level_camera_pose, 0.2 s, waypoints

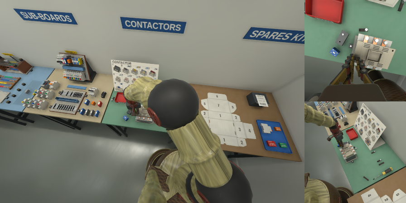R -121 802 333, 0 100 0, 99 0 13, 8. Camera 933, 0 88 47, 100 0 0
R470700333500600500599500513008

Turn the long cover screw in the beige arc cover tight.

R471700333500600500591500458007
